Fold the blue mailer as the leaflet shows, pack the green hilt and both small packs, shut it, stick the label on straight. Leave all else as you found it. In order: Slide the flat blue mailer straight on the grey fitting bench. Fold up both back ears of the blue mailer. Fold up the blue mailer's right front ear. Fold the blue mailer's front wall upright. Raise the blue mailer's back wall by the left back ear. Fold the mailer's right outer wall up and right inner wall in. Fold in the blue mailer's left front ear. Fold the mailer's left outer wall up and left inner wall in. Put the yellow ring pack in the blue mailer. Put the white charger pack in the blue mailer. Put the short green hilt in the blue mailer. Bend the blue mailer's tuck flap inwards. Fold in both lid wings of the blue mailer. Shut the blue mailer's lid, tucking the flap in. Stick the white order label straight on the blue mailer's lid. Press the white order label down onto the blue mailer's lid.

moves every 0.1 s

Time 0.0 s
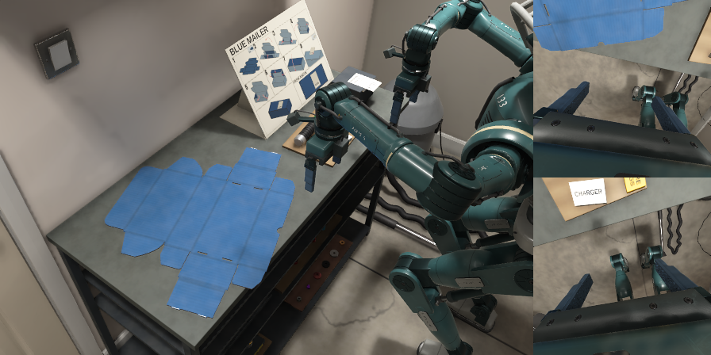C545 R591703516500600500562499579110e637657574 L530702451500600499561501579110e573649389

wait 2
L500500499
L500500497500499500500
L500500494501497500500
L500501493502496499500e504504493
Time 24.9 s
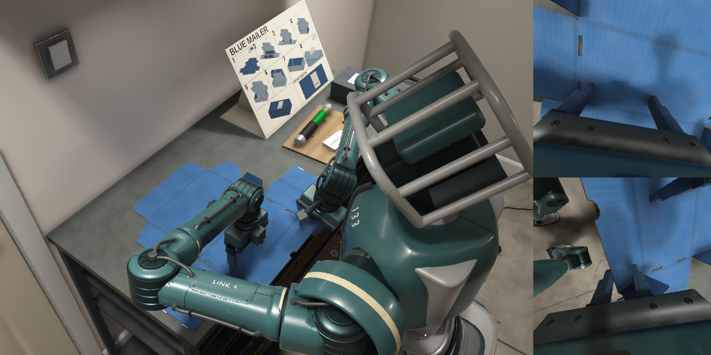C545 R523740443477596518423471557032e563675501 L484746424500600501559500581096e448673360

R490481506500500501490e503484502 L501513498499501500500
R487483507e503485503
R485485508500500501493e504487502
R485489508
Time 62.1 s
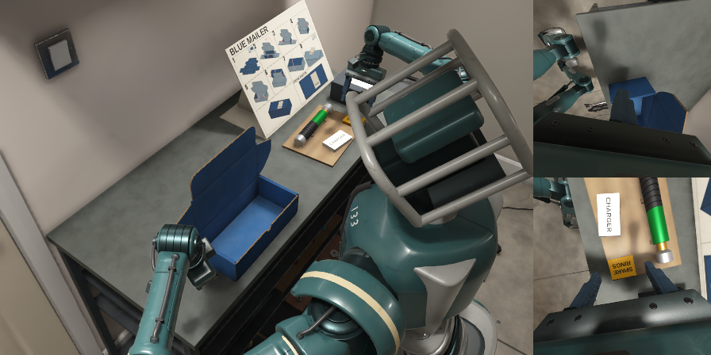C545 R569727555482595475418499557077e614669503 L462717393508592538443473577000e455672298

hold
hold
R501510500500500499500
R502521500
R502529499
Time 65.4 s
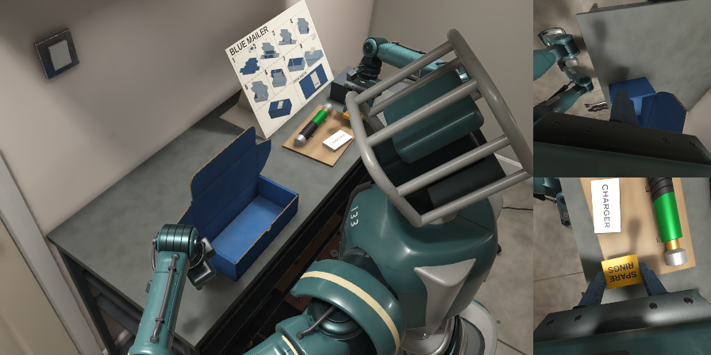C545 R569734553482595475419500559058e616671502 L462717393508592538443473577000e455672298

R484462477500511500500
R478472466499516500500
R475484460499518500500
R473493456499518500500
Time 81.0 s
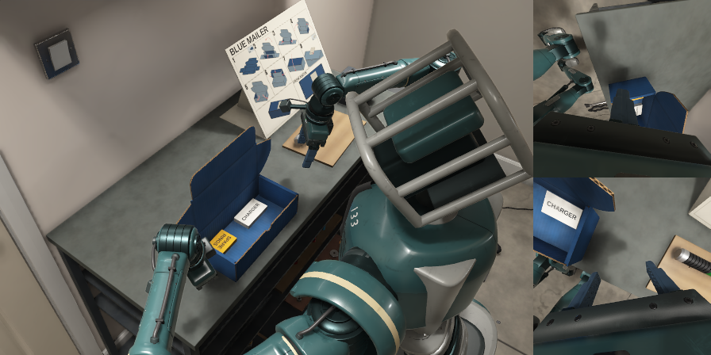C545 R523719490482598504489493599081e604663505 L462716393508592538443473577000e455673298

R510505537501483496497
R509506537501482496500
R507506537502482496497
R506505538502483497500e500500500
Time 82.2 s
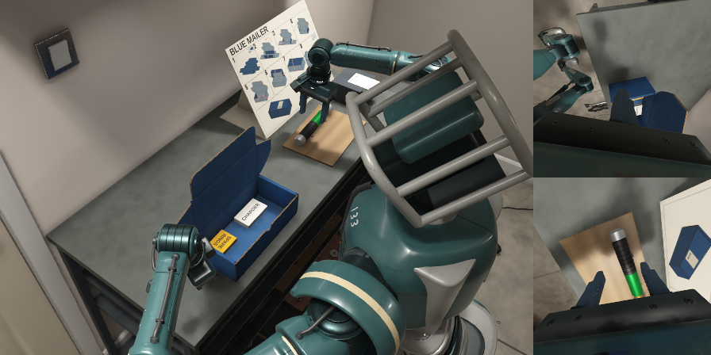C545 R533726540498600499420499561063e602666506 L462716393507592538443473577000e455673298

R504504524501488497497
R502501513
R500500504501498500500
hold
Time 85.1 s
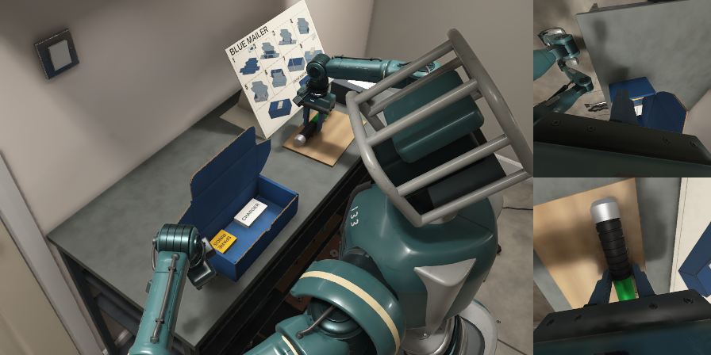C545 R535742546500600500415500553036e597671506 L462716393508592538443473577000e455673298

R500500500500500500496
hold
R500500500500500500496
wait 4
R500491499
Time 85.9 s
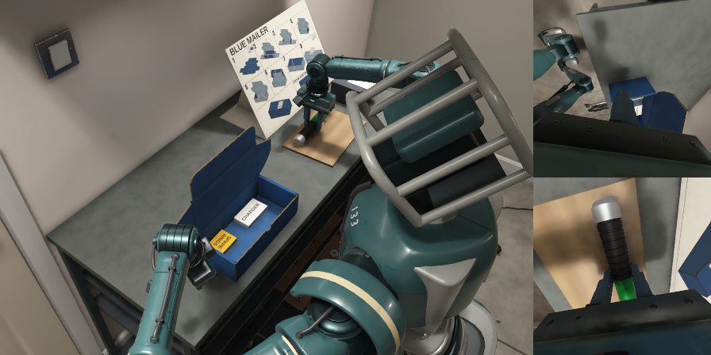C545 R535742546500600500415500553032e597671506 L462716393508592538443473577000e455673298

R501481497500500500506
R501467492
R501458484
R500461473500501500500e514487498
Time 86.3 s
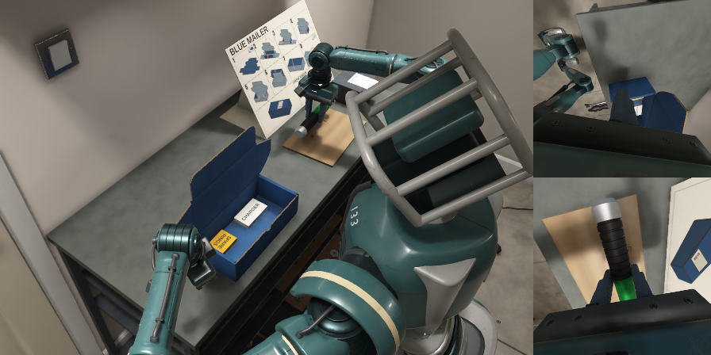C545 R536729542500600500415500553032e601667506 L462716393508592538443473578000e455673298

R497470462e515489497
R494482455500501500500e511494498
R493490451e509495498
R492495450500501501500
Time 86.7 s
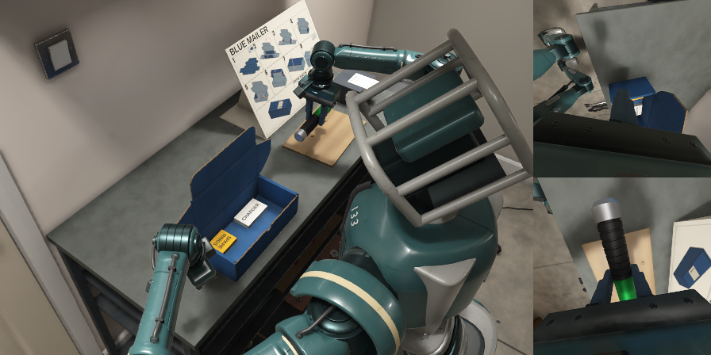C545 R533720524500600501416499554032e606664505 L462716393508592538443473577000e455673298

R491497449
R491497449499501500500
R490497449499501500500
R487497450
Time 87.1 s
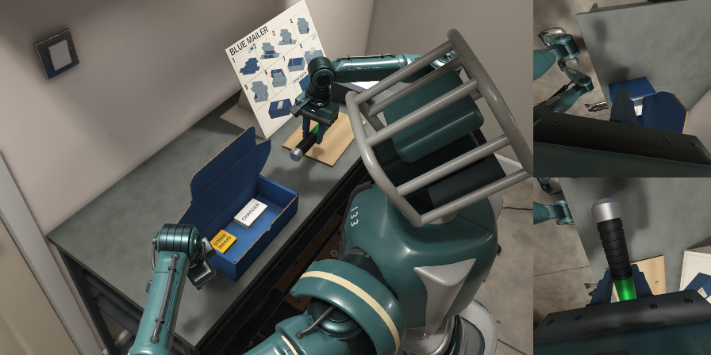C545 R529719502499600502417498556032e604663505 L462716393508592538443473578000e455673298

R484498451500501501500
R480498453e471492502
R476498454e461489500
R473498457500501500500
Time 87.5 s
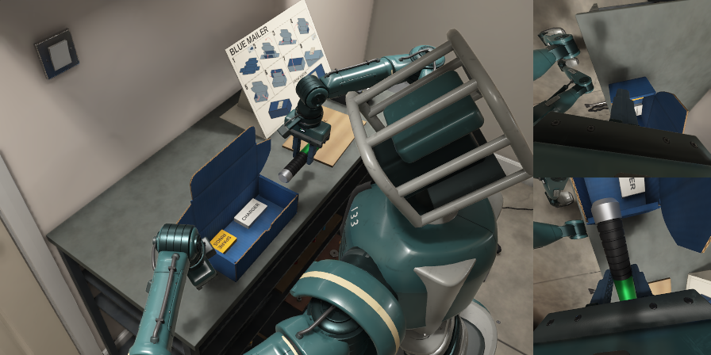C545 R520718481498600502418497557032e591660506 L462716393508592538443473578000e455673298

R471499459
R469500460499501501500
R468499460
R469499460e452494484
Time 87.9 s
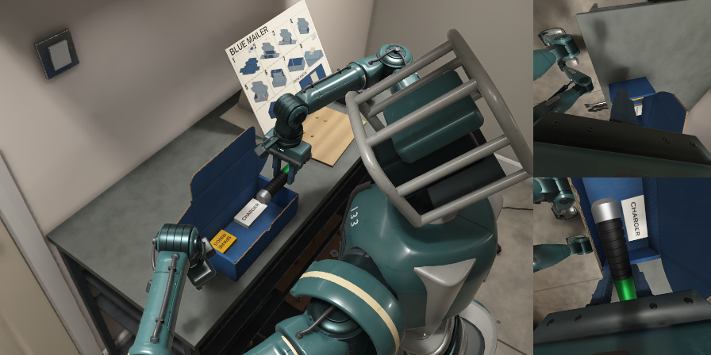C545 R506718463497600502419497558032e570659503 L462716393507592538443473578000e455673298

R469499459500500500500e453493481
R469500460e455496478
R471502461e458500476
R479505467e467503479
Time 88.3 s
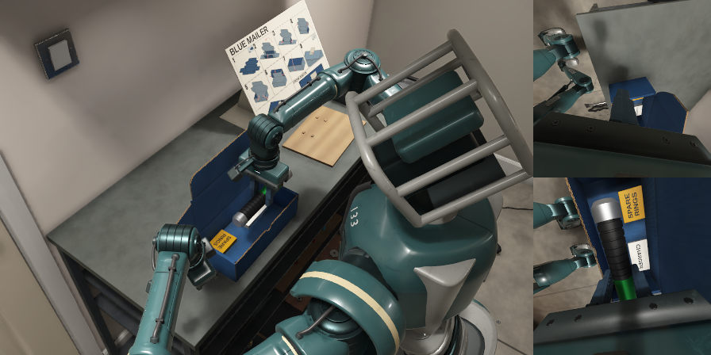C545 R492719445498600502419497558032e549657493 L462717393508592538443473578000e455673298

R487507475e478504485
R494505487e489502492
R498502496e497499497
Re500500500
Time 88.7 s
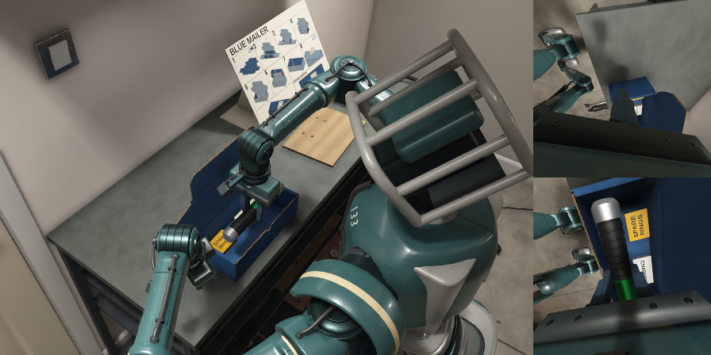C545 R488722438497600502419496558032e543658489 L462717393508592538443473578000e455673298

hold
hold
hold
R500509500
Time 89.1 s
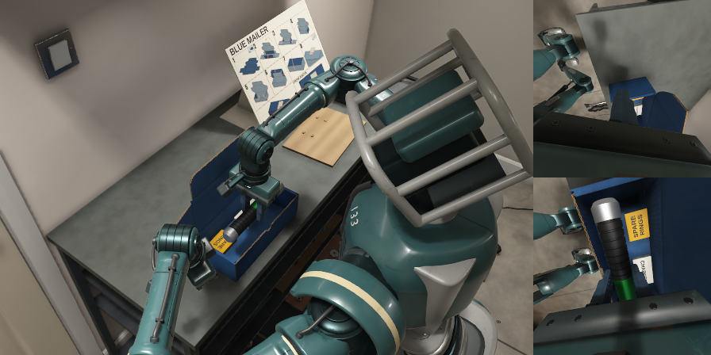C545 R488722438497600502419496558032e543658489 L462716393508592538443473577000e455673298

R499521501
R498532501
R498537501
R499533501e496516498
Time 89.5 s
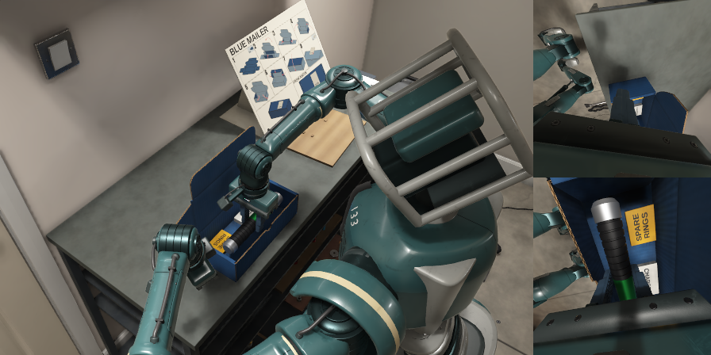C545 R488735438497600502419497558032e542666489 L462716393508592538443473577000e455673298

R499524501e497511498
R499515500e499508499
R500510500e499506500
R500503500
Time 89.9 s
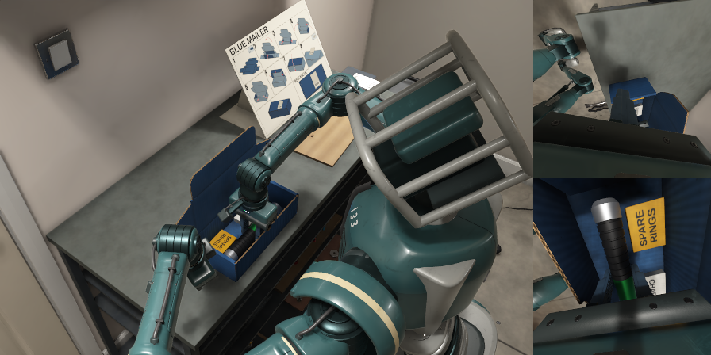C545 R488743439497600502419497558032e541670488 L461717393508592537443473578000e455673298

hold
hold
hold
hold
R500501500500501500511
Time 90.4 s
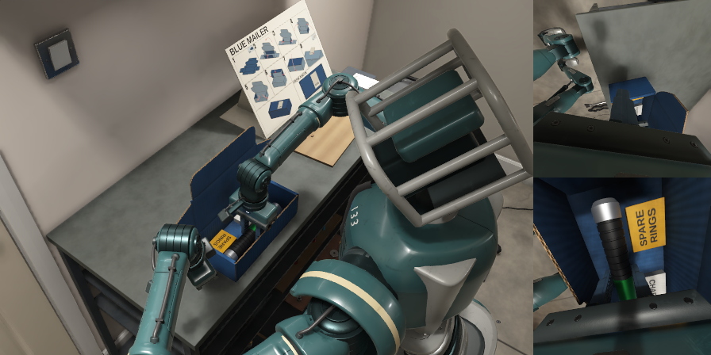C545 R488743439497600502419496558032e541670488 L462716393508592538443473577000e455673298

hold
hold
hold
hold
hold
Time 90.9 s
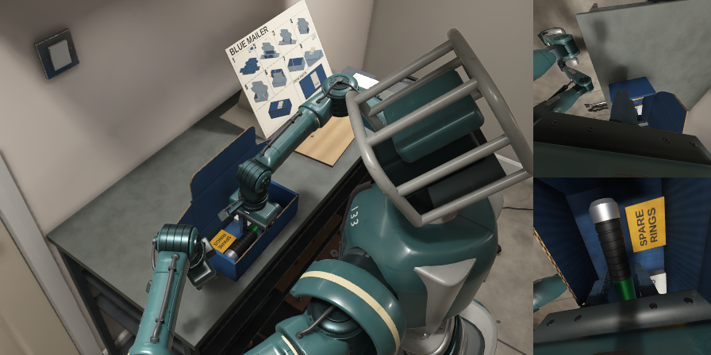C545 R488744439497600502419496559043e541670488 L462716393508592538443473577000e455673298

R502484500
R503468501
R505456501e507474504
R508452500e508472503
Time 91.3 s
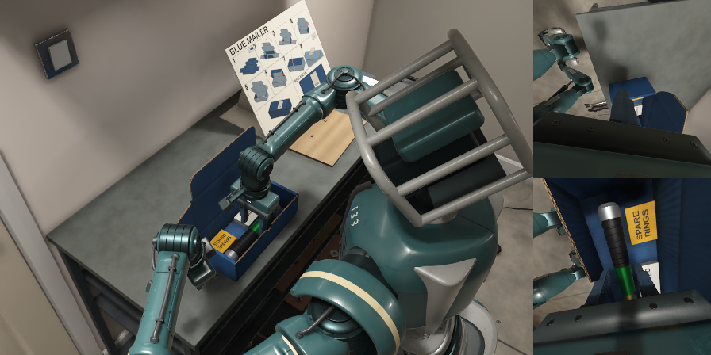C545 R489732439497600502419496559043e543663489 L462716393508592538443473577000e455673298

R514460497e510478504
R518474495500503500500e509486504
R512487496499522500500e505491502
R504496498498542500500e502494500
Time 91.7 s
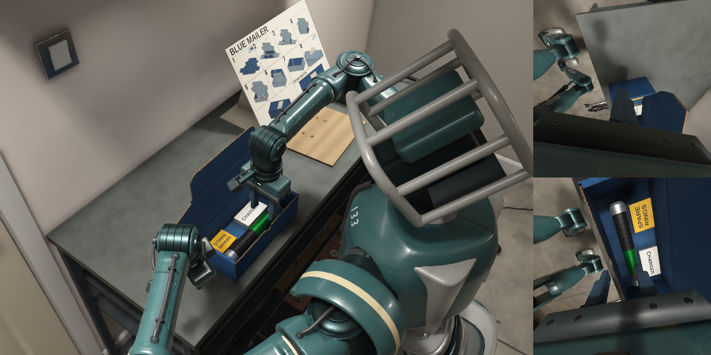C545 R495719437497600502428496570043e547656491 L462716393507592538443473577000e455673298

R501501500498550500500e500494498
R500501500498552501500
R500500500498553501500
R500500500498552501500
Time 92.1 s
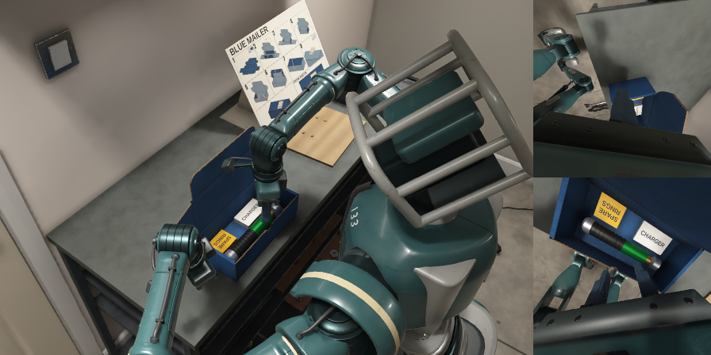C545 R495719437497600502499498600043e547654491 L462716393508592538443473577000e455673298

R499500500498552501500
R500500500498553500500e500493498
R500500500498552500500
R500500500498552501500
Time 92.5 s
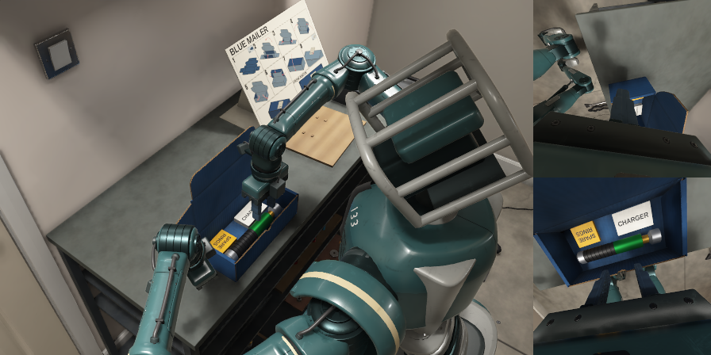C545 R495719437498600502571500570043e547652490 L462716393508592538443473577000e455673298

R500500500499552501500
R501499501498549501500e502492499
R505491507496532501500
R510483514495514501500
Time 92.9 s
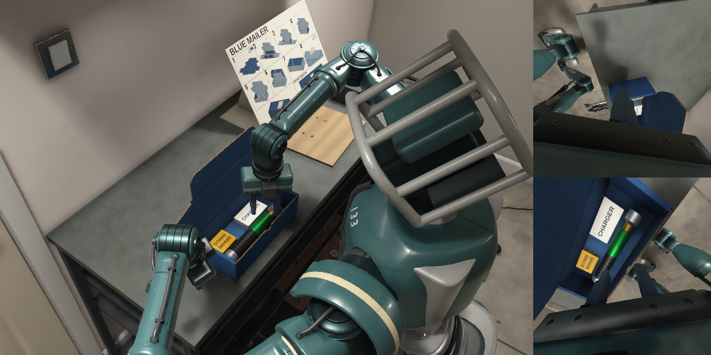C545 R496717438497600500599503511043e549649491 L461716393508592538443473577000e455673298

R512479517491508502500
R514477518487508502497
R514477519485510503500
R514477519485510503500
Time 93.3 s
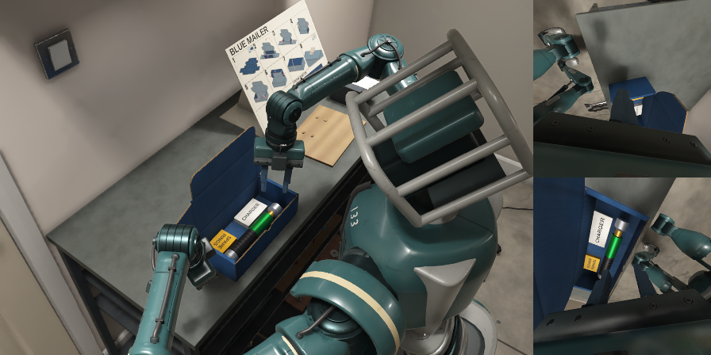C545 R502707446492598483600508496040e567650500 L462716393508592538443473577000e455673298

R514477519485510503500
R514477518485510503496
R513477518485510502500
R513477519486511502500
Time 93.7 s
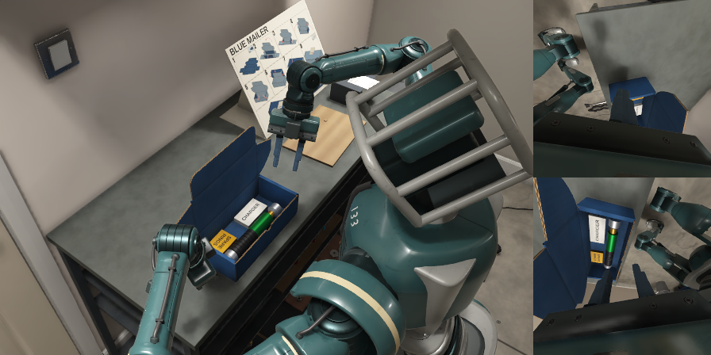C545 R508697455483591463597509478036e586655505 L462716393508592538443473577000e455673298

R512477520486511503500
R510477520485510503496 L502501502
R503479522485510503500 L508503510
R495482524485510503500e516505499 L514506519499499500500
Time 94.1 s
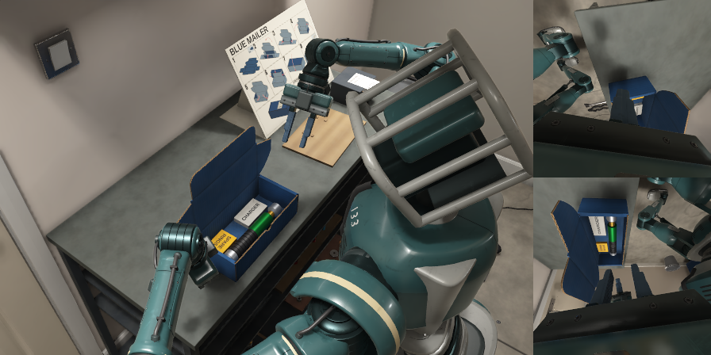C545 R512687464471580447591507460032e600659505 L463717395508592538443473577000e454673300

R486486524485511503500e507504500 L518507526
R479490523486511503500e497505501 L519507528500499501500
R474493522487509502500e488505502 L517507525
R469495520489507502500e482504502 L514506519
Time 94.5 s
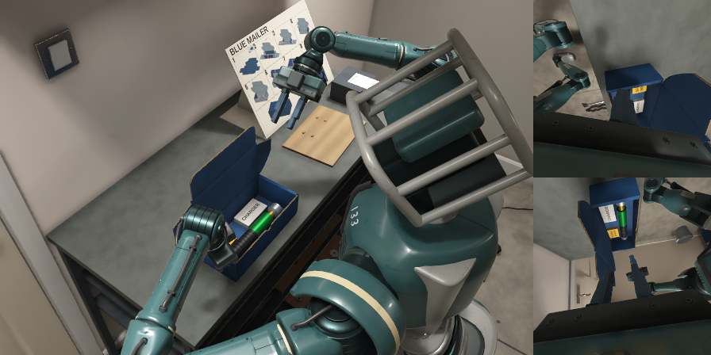C545 R504682474459566437584500445032e599661505 L471720406506593537442473577000e448675314

R467499513494505502500e477499501 L508503511
R470503505e476498500
R482502501e484499500
Re495500500
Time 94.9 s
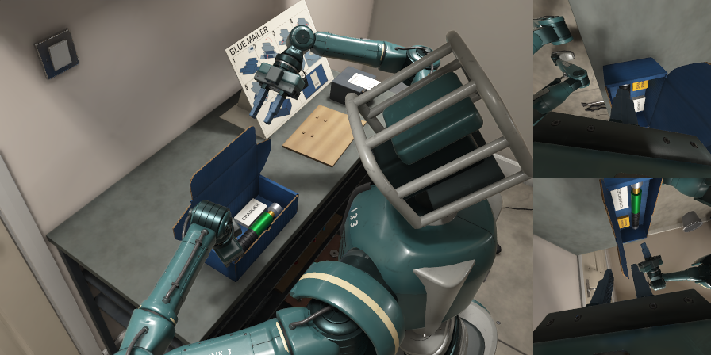C545 R492682478455561435581498442032e590661506 L473721409506593537442473577000e447676318

R500500500500500500500
hold
hold
R501500500
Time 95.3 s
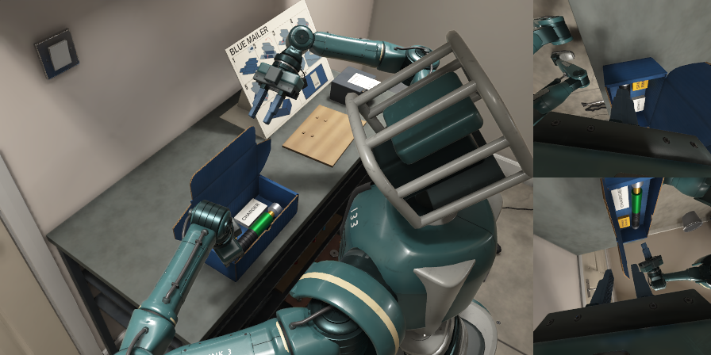C545 R492682478455561435581498442032e590661506 L473721409506593537442473577000e447676318

R500501499500500500494 L500501500
R497505495 L499507500
R493510489500500500491 L499514501e500502498
R490515484 L499516501
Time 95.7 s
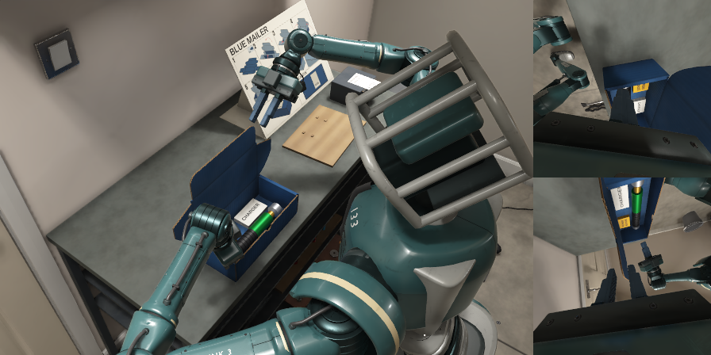C545 R490684476455561435581498442020e589661506 L473724409507593537442473577000e447677318

R489516483500500500496 L499514500
R491513486 L500511500
R494508492 L499509500
R497504497
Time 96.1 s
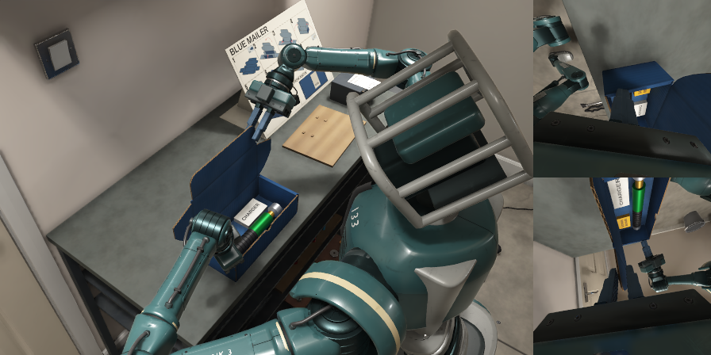C545 R487690470455561435581499442016e586663506 L473727410506592538442472577000e448678317

L499509499
hold
R499500501500500500485
hold
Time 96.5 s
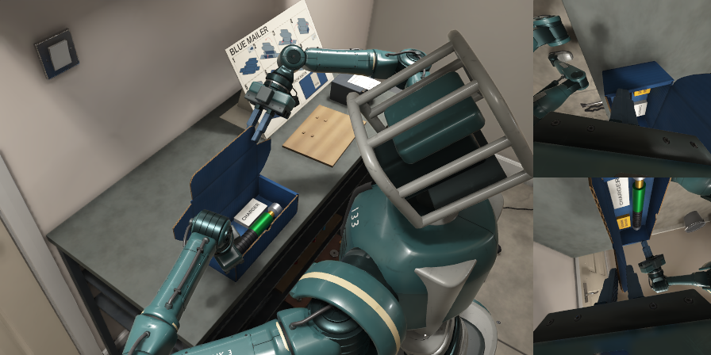C545 R486690469455561435581499442015e586663506 L473727409506592538442472577000e448678317

hold
hold
hold
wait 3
R498500500
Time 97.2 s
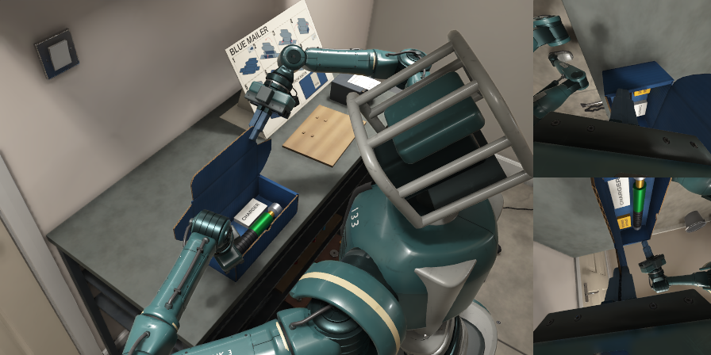C545 R486690470455561436581499442002e586663506 L473727409506592538442472577000e448678317

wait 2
R499500500
hold
R499500500501500501500
R501500499503500504500
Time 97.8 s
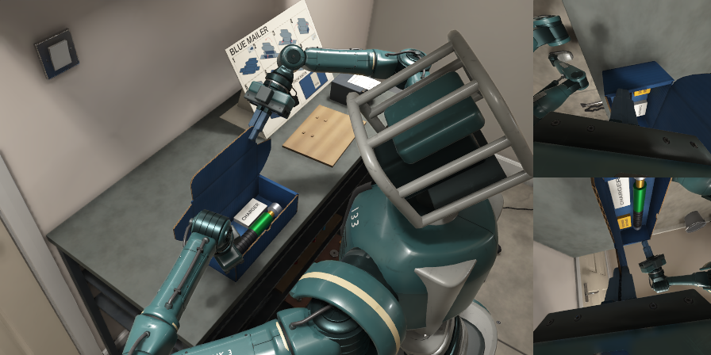C545 R486690470454562436581500442002e586663506 L473727409506592538442472577000e448678317

R503501498506500508500
R505502497508500511500
R505502496510500513500
R505502497510500514500
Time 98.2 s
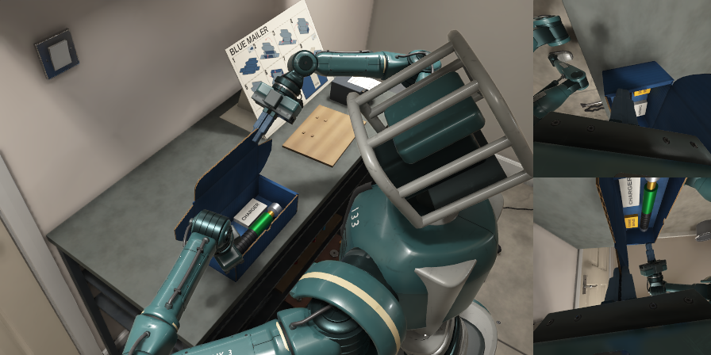C545 R488690468445560443580519443002e593664506 L473727409506592538442472577000e448678317

R504503497511500515500
R503503498511500515500
R503504499511500515500
R502504499511501515500
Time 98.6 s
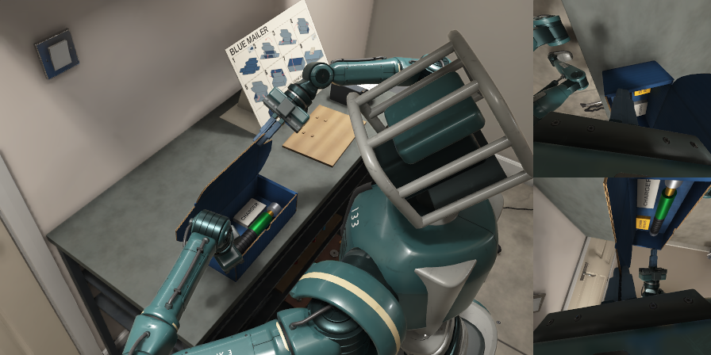C545 R491691466432555451573545449002e601667506 L473727410506592538442472577000e448678317

R502504499511501515500
R502504500511501515500
R501505500511501515500e516501497
R501505500511502515500
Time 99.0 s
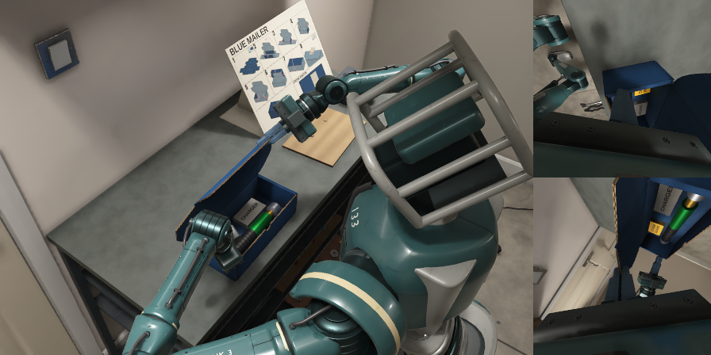C545 R492692465421545459560568458002e608668504 L473727410506592538442472577000e448678317

R502505500511502515500
R501506500510501514500
R500506501510501514500
R500506501511501515500
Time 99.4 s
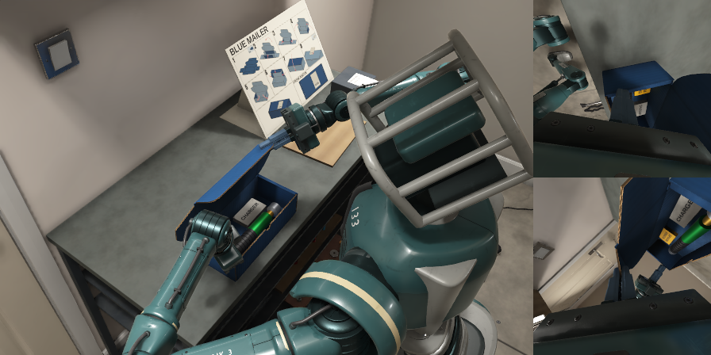C545 R493694464412532465543585470002e614671503 L473727410506592538442472577000e448678317

R500506501510501514500
R500506501509501512500
R500505501508501511500
R499505502507501511500
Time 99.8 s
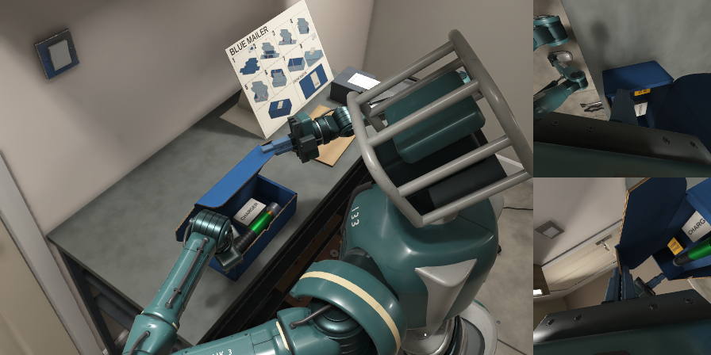C545 R494696463407518469524596483002e616677502 L473727410506592538442472576000e448678317

R498504503507502510500
R498504503507502510500
R498505503507502511500
R497505504508502513500
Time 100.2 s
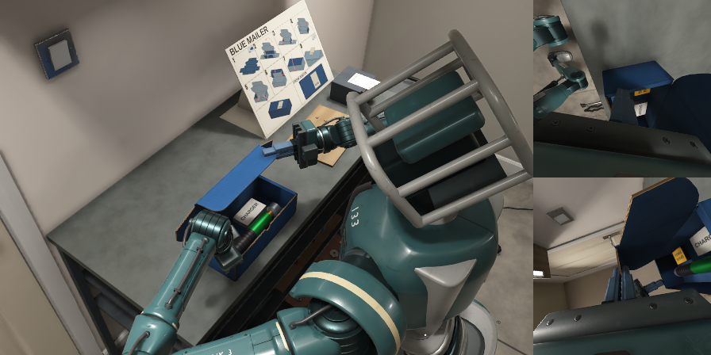C545 R495698463405506470508600495002e619690498 L473727410506592538442472576000e448678317

R497506504509502515500
R497506504510502515500
R497506504509502515500e501535483
R497506505509502515500e499534482
